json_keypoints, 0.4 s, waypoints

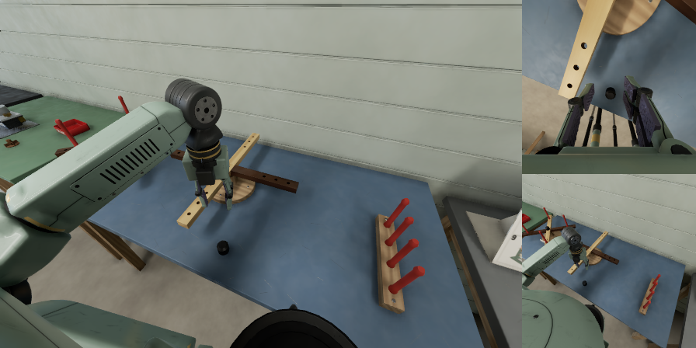R 476 258 134, 0 1 -100, 47 -88 -1, 48. Base. Head 23 42. Camera 233 33 503, 68 29 -67, 39 -92 0
{"arm": {"points": [475.7, 256.6, 254.0, 460.2, 288.0, 134.2, 492.2, 227.5, 133.8]}, "base": [0.0, 0.0, 0.000], "head": [0.400, 0.735]}

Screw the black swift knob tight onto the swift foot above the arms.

{"arm": {"points": [419.7, 223.7, 182.4, 396.5, 249.6, 62.6, 442.1, 198.5, 62.3]}}
